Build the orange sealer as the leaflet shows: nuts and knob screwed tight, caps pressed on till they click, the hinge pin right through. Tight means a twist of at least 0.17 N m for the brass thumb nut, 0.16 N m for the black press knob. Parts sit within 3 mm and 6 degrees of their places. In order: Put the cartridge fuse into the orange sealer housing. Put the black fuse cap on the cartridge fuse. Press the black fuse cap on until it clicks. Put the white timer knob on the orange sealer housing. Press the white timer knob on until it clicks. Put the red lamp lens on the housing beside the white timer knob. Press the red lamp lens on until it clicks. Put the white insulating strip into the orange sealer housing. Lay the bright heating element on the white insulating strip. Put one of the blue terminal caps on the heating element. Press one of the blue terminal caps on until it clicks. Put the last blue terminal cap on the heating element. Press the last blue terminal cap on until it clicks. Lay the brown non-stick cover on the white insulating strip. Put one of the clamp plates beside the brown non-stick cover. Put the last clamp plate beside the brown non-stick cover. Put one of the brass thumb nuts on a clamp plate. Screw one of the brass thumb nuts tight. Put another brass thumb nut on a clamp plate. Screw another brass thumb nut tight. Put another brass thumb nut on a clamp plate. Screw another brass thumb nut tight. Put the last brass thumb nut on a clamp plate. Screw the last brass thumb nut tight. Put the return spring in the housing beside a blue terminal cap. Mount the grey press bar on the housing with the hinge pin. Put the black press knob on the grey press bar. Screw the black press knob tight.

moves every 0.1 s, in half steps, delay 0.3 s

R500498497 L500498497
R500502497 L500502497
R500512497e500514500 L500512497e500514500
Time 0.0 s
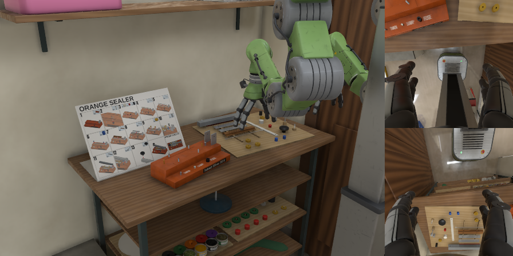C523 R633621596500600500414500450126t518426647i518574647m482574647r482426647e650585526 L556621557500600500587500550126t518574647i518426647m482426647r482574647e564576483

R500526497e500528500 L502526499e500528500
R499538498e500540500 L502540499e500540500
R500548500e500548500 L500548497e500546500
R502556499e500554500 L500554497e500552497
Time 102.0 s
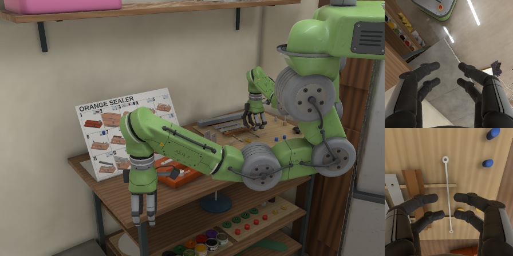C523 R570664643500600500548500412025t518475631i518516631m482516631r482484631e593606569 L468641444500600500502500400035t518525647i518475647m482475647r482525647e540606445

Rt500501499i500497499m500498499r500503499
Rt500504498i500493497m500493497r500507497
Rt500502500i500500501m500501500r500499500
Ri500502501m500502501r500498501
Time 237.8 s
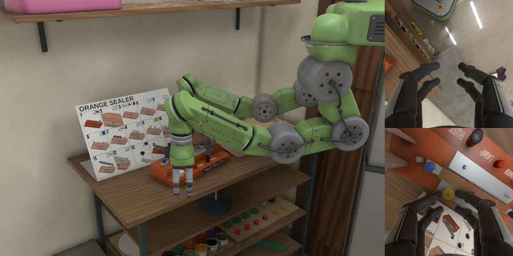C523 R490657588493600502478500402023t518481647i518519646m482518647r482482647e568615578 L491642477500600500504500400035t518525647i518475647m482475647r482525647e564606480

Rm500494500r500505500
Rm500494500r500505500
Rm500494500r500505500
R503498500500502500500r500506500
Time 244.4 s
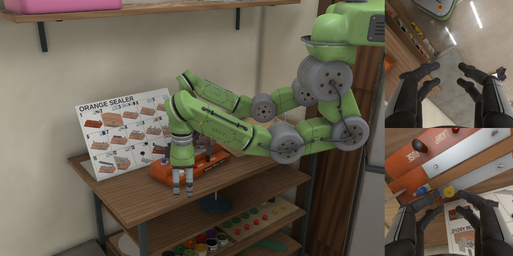C523 R493653591499600505406500466031t518476646i518524646m482522646r482478647e567615579 L491642477500600500504500400035t518525647i518475647m482475647r482525647e564606480

R509474505494500499500 L495484509500498500500
R518454513490498497500 L483472524500496500500
R542456533493494498500 L466474547500492500500
R567472549498488497500 L458486566500490500500
R588482563499486498500 L486494582501488502500
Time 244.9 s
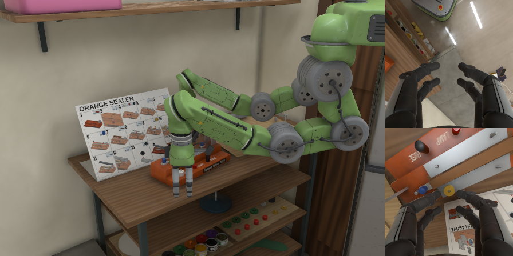C523 R493651592499600503406500466028t518478646i518522646m482522647r482478647e567613579 L491641477500600500504500400035t518525647i518475647m482475647r482525647e563606480

R600484571499484498500 L523498587501486502500
R608486575499484498500 L550500573501486502500
R608488575500484497500 L551502551501490502500
R605492575500484497500 L534504527
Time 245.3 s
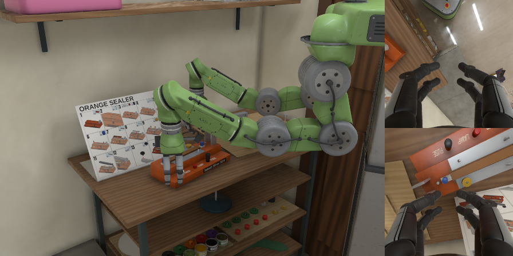C523 R505645600499600500409499459028t518478646i518522646m482522647r482478647e576610583 L484638490501600500511500401035t518525647i518475647m482475647r482525647e556602483

R602496574500484497500
R602500574502484496500
R602504574502484496500 L499500498
R604506576502484499500e552490502
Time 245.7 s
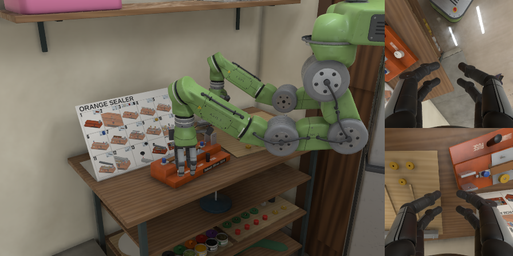C523 R527642616499600499414499449028t518478646i518522646m482522647r482478647e592608586 L493638501499600500518500402035t518525647i518475647m482475647r482525647e563604486

R604508573502486499500e544496504
R592508565502486499500
R574508551500488497500
R541504529
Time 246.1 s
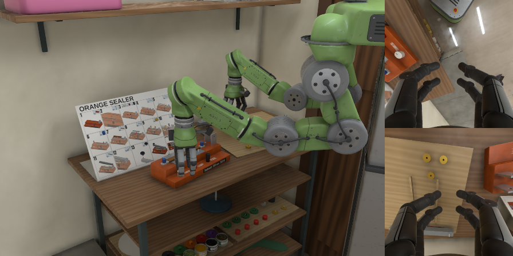C523 R547642631499600500420499440028t518478646i518522646m482522647r482478647e605607587 L493638501500600500518500402035t518525647i518475647m482475647r482525647e563604486

R516502510
hold
hold
hold
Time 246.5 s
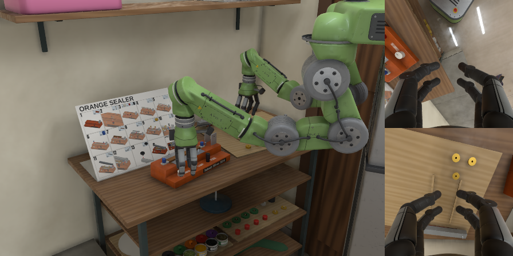C523 R562644642499600499425499434028t518478646i518522646m482522647r482478647e610606588 L493638501500600500518500402035t518525647i518475647m482475647r482525647e563604486

hold
hold
R502500496
hold
hold
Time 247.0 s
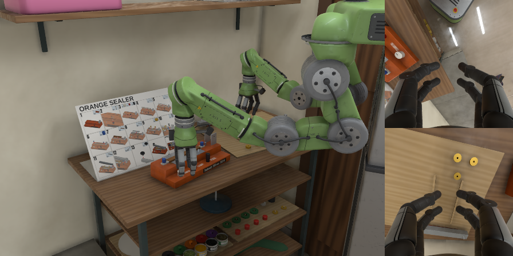C523 R562644642500600500425500434028t518478646i518522646m482522647r482478647e610606588 L493638501500600500518500402035t518525647i518475647m482475647r482525647e563604486

R502498499
hold
B500499496
B499498484
B497496467
B495494450
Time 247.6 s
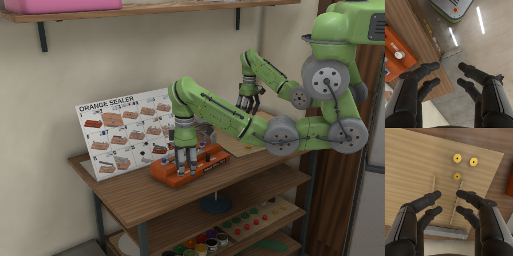C523 R562644642500600500425500434028t518478646i518522646m482522647r482478647e611606587 L493638501500600500518500402035t518525647i518475647m482475647r482525647e563604486

B494492438
B494492432
B494492431
B494492436
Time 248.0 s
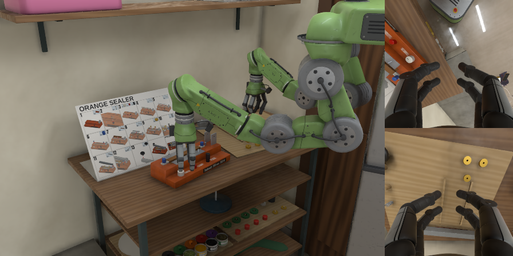C523 R574644647501600500420500440028t518478646i518522646m482522647r482478647e618606589 L493639513500600500510500400035t518525647i518475647m482475647r482525647e562604492

B495493445
B496495460
B498497477
hold
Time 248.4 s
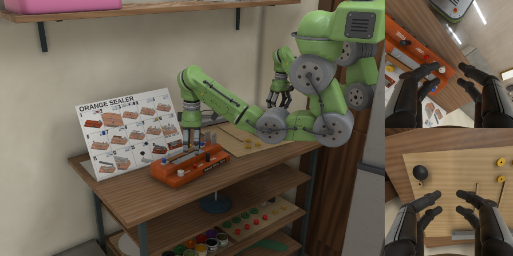C523 R605644657500600500410500457028t518478646i518522646m482522647r482478647e636606591 L499638541500600500490500400035t518525647i518475647m482475647r482525647e562604506

hold
hold
hold
hold
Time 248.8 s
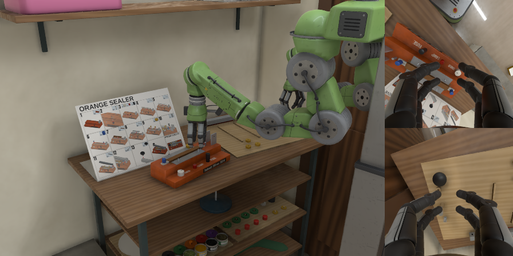C523 R617644659500600500407500464028t518478646i518522646m482522647r482478647e643606591 L503638552500600500482500402035t518525647i518475647m482475647r482525647e563604512

hold
L528506529500494500500
L554516559500488500500
L575524581500484500500
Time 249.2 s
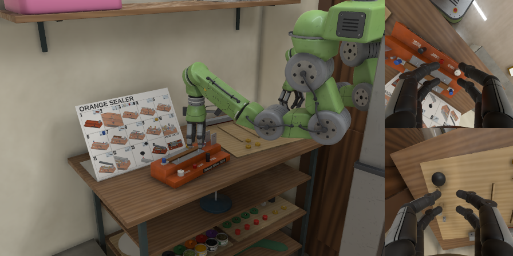C523 R616644659500600500407500464028t518478646i518522646m482522647r482478647e643606591 L502638551500600500482500402035t518525647i518475647m482475647r482525647e563604512

L583526592500482500500
L587530597500480500500e517520528
L587532597502480499500e516514530
Re498498501 L587536594502482499500e513514533
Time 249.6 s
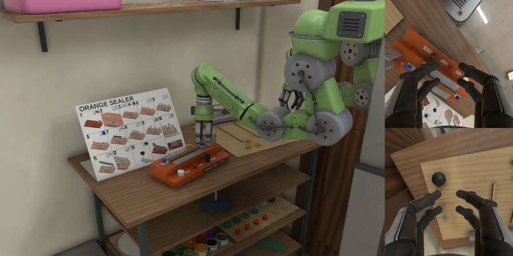C523 R617644659500600500407500464028t518478646i518522646m482522647r482478647e643606591 L511641562500600500490500401035t518525647i518475647m482475647r482525647e565607514

L585538594503482500500e513508538
L585542594503480500500
L583544592504480499500
Re498498501 L583548592504482499500e512526554
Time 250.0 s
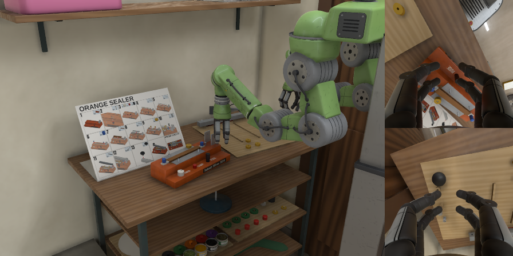C523 R617644659500600500407500464028t518478646i518522646m482522647r482478647e643606591 L529648582500600499503499400035t518525647i518475647m482475647r482525647e569610521

L578548589504484499500
L567550572503486498500
L549546553503488500500
L527530527
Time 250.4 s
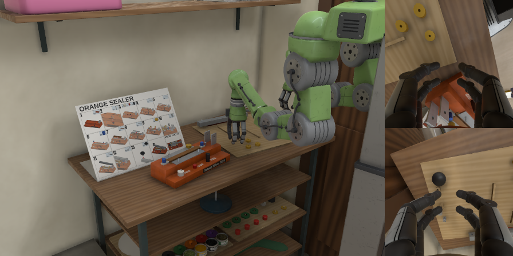C523 R617644659500600500407500464028t518478646i518522646m482522647r482478647e643606591 L547658601499600499517499401035t518525647i518475647m482475647r482525647e571614531

L509510508504498499500
hold
hold
hold
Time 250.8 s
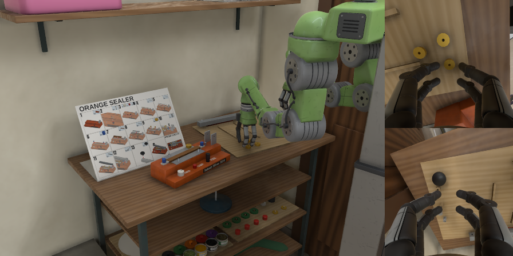C523 R617644659500600500407500464028t518478646i518522646m482522647r482478647e643606591 L557667613499600499525499403035t518525647i518475647m482475647r482525647e574617540

L499498498
L497498500
L496498498
hold
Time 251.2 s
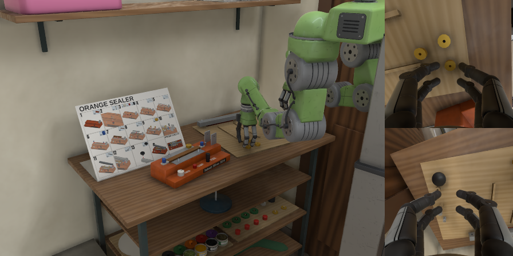C523 R617644659500600500407500464028t518478646i518522646m482522647r482478647e643606591 L558667613500600500525500403035t518525647i518475647m482475647r482525647e574618539

hold
hold
hold
hold
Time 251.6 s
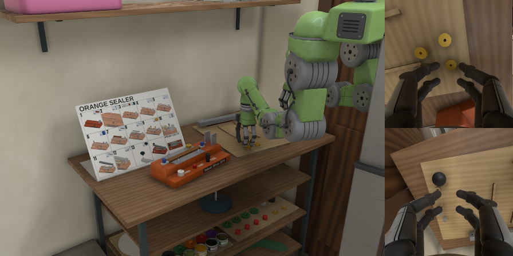C523 R617644659500600500407500464028t518478646i518522646m482522647r482478647e643606591 L557667614500600500525500403035t518525647i518475647m482475647r482525647e574617539

hold
hold
hold
L502498496
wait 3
L497516492
L494530489
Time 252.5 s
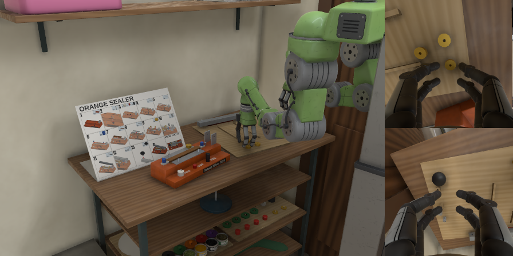C523 R617644659500600500407500464028t518478646i518522646m482522647r482478647e643606591 L557667613500600500525500403035t518525647i518475647m482475647r482525647e574618539

L495524491
hold
hold
L500498497
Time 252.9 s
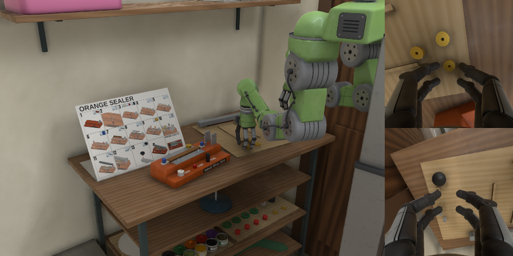C523 R617644659500600500407500464028t518478646i518522646m482522647r482478647e643606591 L557670613500600500525500403035t518525647i518475647m482475647r482525647e574619538

Lt500497500i500503500m500503500r500497500
Lt500495500i500505500m500505500r500495500
Lt500495500i500505500m500505500r500495500
Lt500495500i500505500m500505500r500495500
Lt500495500i500505500m500505500r500495500
Lt500495500i500505500m500505500r500495500
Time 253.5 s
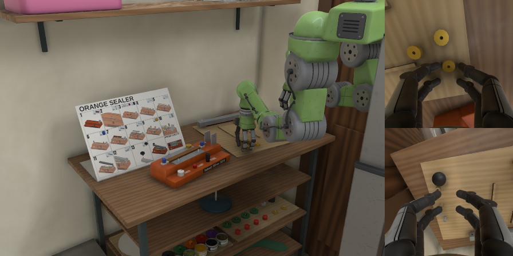C523 R617644659500600500407500464028t518478646i518522646m482522647r482478647e643606591 L556671612500600500525500403030t518523647i518477647m482477647r482523647e574620538

Lt500499500i500501500m500505500r500495500
Lm500505500r500495500
L500500497m500505500r500495500
Lm500505500r500495500
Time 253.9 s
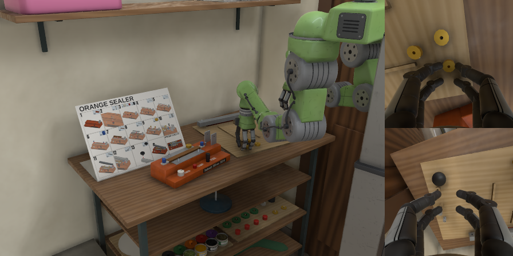C523 R617644659500600500407500464028t518478646i518522646m482522647r482478647e643606591 L556671612500600500525500403021t518518647i518481647m482483647r482518647e574620538

Lm500506500r500494500
Lm500506500r500494500
Lm500506500r500494500
Lt500497499i500505498m500503498r500497498
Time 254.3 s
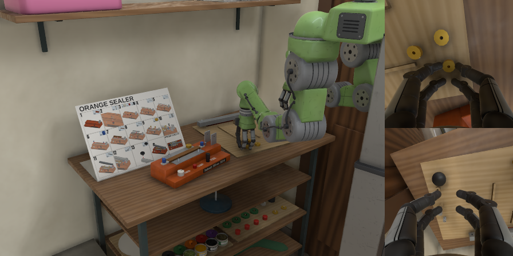C523 R617644659500600500407500464028t518478646i518522646m482522647r482478647e643606591 L556671612500600500525500403022t518518647i518481647m482488647r482512647e574620538

Lt500494498i500510497m500507496r500493496
Lt500490497i500515495m500511494r500489494
Lt500490496m500511494r500489494
Lt500490496i500514495m500511495r500489495
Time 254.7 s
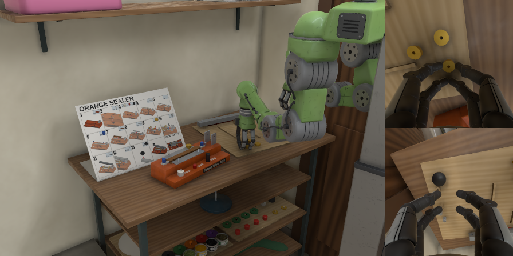C523 R617644659500600500407500464028t518478646i518522646m482522647r482478647e643606591 L556671612500600500525500403021t518518647i518481647m482493647r482507647e574620538

hold
L500498497
hold
L500494497
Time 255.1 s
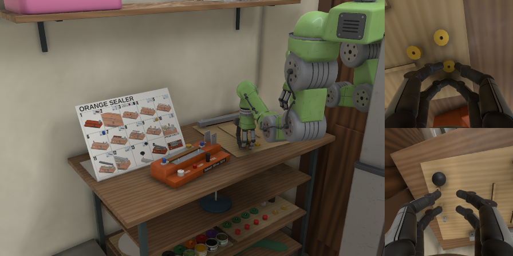C523 R617644659500600500407500464028t518478646i518522646m482522647r482478647e643606591 L556671612500600500525500403018t518517646i518482647m482494645r482506645e574620538

L497474492500498500500
L492454486500494500500
L480452468500484500500
L464460445500474500500
L445462418499464498500
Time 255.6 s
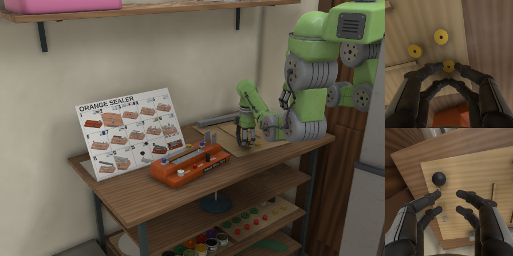C523 R617644659500600500407500464028t518478646i518522646m482522647r482478647e643606591 L556668612500600500526500403018t518517646i518482647m482494645r482506645e574619537

L429458401497456500500
L421458394497450500500e490480439
L417460395498446501500
L409464398498440501500
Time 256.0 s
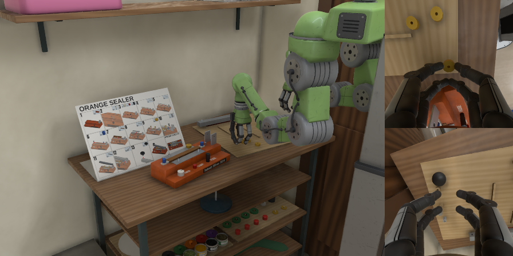C523 R617644659500600499407500464028t518478646i518522646m482522647r482478647e643606591 L547659599500600501545501411018t518517646i518482647m482494645r482506645e572618530

L401470405497436500500
L388476420497436500500
L378486436497438500500
L368494456497442500500
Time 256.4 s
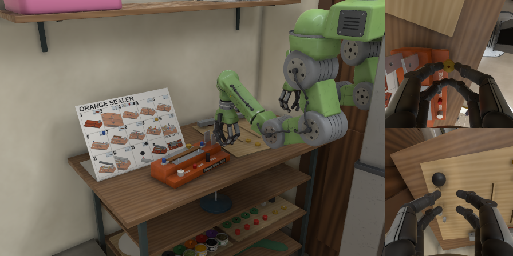C523 R617644659500600500407500464028t518478646i518522646m482522647r482478647e643606591 L529651578500600501576501435018t518517646i518482647m482494645r482506645e571615518

L362498471498446501500
L360502484500452503500
L366506492500458503500
L393516493500466503500
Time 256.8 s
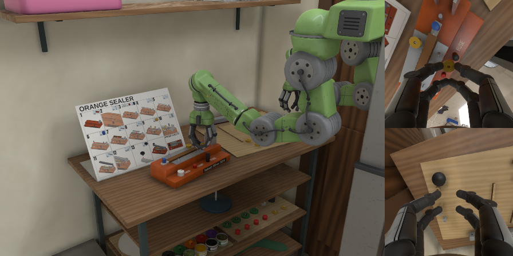C523 R617644659500600500407500464028t518478646i518522646m482522647r482478647e643606591 L504649567501600500596499473018t518517646i518482647m482494645r482506645e561612519

L425522496500474503500
L463516496501486504500
L488502497501494504500
L500498497
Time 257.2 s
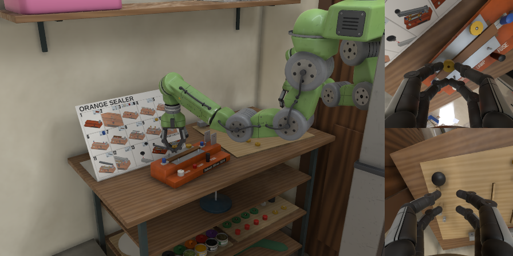C523 R616644659500600500407500464028t518478646i518522646m482522647r482478647e643606591 L479652565502600500600498501018t518517646i518482647m482494645r482506645e542611526

hold
hold
hold
hold
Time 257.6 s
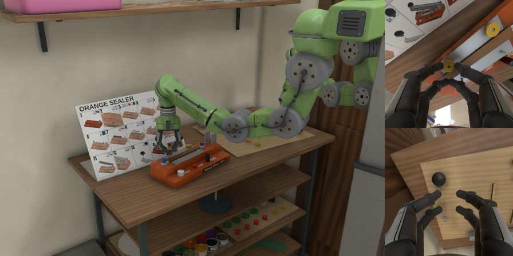C523 R617644659500600500407500464028t518478646i518522646m482522647r482478647e643606590 L476653565500600500600500505018t518517646i518482647m482494645r482506645e539612526

L501498502
hold
hold
hold
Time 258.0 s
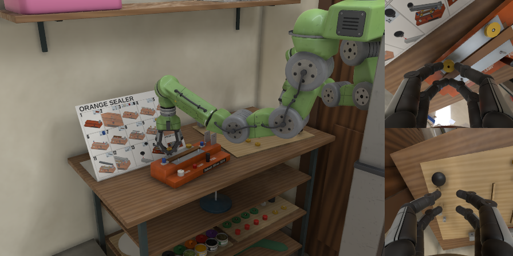C523 R617644659500600500407500464028t518478646i518522646m482522647r482478647e643606591 L476653565500600500600500505018t518517646i518482647m482494645r482506645e539613526

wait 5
L503498498
hold
hold
hold
L502500496
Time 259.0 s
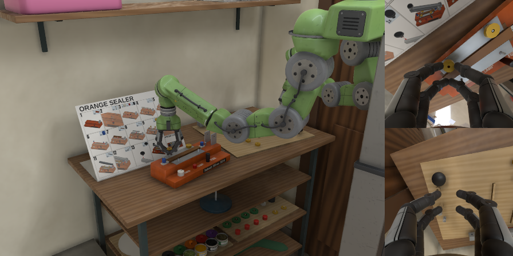C523 R617644659500600500407500464028t518478646i518522646m482522647r482478647e643606591 L476653566500600500600500505018t518517646i518482647m482494645r482506645e539613526

L499502493
L500504490
L498504488
L500504490
L499504493
hold
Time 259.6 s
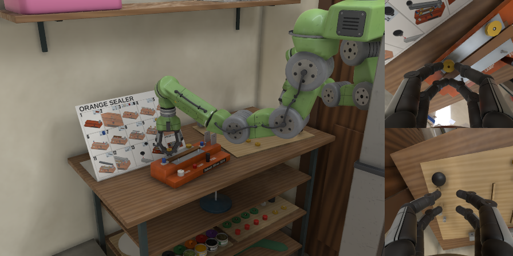C523 R617644659500600500407500464028t518478646i518522646m482522647r482478647e643606591 L476654565500600500600500505018t518517646i518482647m482494645r482506645e539613526

L502502499
L502502499
L502504499
L502506499
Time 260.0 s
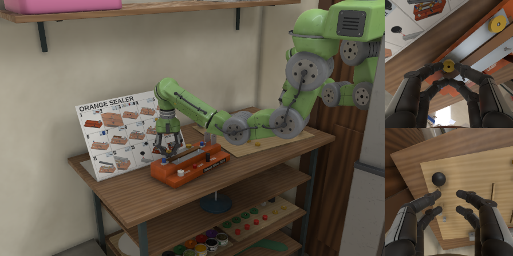C523 R617644659500600500407500464028t518478646i518522646m482522647r482478647e643606591 L475655563500600500600500505018t518517646i518482647m482494645r482506645e539614525

L502508499
L502506499
hold
hold
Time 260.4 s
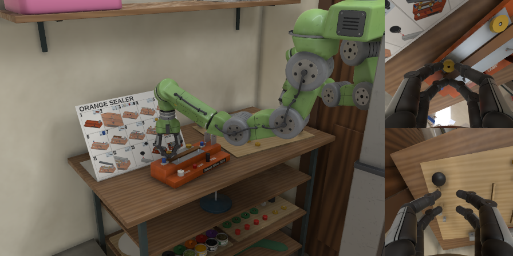C523 R617644659500600500407500464028t518478646i518522646m482522647r482478647e643606591 L475656563500600500600500505018t518517646i518482647m482494645r482506645e539615525

L494498499500550500500
L487496500500598500500
L484494505500622500500
L486496508500624500500
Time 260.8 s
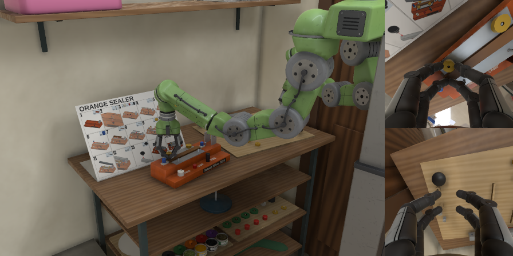C523 R617644659500600500407500464028t518478646i518522646m482522647r482478647e643606591 L475657563500600500600500505018t518516646i518482647m482494645r482506645e539615525

L489496512500624500500
L493496513500624500500
L497496515500624500500
L501496517502624499500
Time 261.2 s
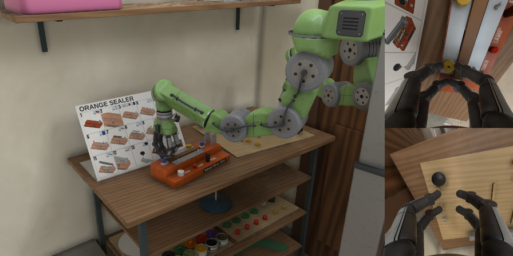C523 R616644659500600500407500464028t518478646i518522646m482522647r482478647e643606591 L472657564500600500574500433018t519517646i518482647m482494645r482506645e537611526

L505496516502624499500
L508496517501624502500
L513496513501624502500
L516496510500624500500
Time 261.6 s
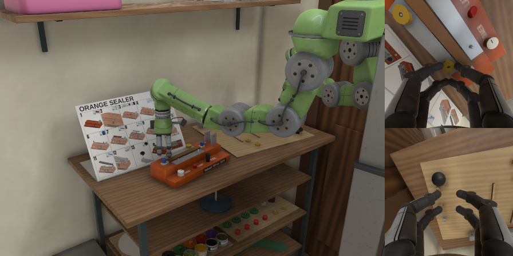C523 R616644659500600500407500464028t518478646i518522646m482522647r482478647e643606590 L471657568500600500495500400018t519517646i518482647m482494645r482506645e536607528

L517496509500624500500
L519496505500622500500
L521496501500622500500
L522496495500624500500
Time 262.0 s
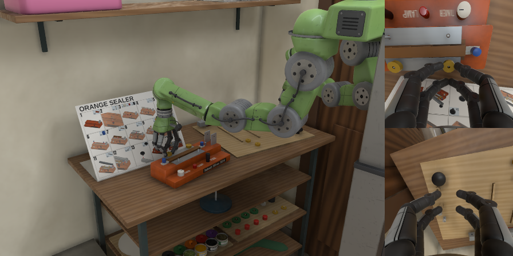C523 R617644659500600500407500464028t518478646i518522646m482522647r482478647e643606590 L472657571500600500419500441018t518517646i518482647m482494645r482506645e537604529

L521496491500624500500
L518496488500624500500
L516496485500624500500
L512498483500624500500
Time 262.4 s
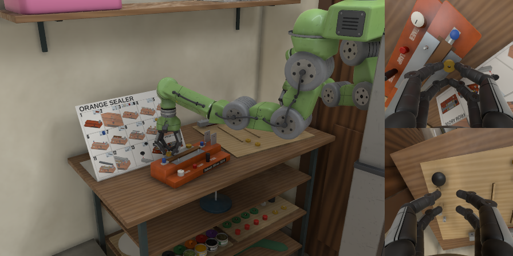C523 R617644659500600500407500464028t518478646i518522646m482522647r482478647e643606590 L476657572500600500403500526018t519517646i518483647m482494645r482506645e540602528

L508496481498624501500
L505496481498622501500
L501498479500624500500
L497496480500624500500e498494494
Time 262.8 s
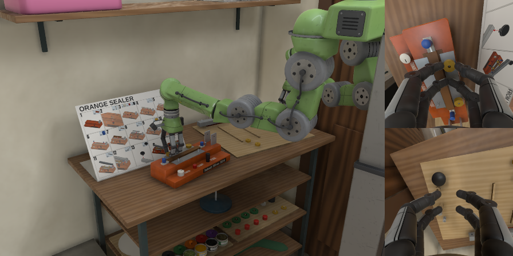C523 R617644659500600500407500464028t518478646i518522646m482522647r482478647e643606590 L479657570500600501459500591018t519517646i518483646m482494645r482506645e543599526

L494496482500624500500e495498497
L490496485500616500500e493498498
L494496489500574500500
L499496496
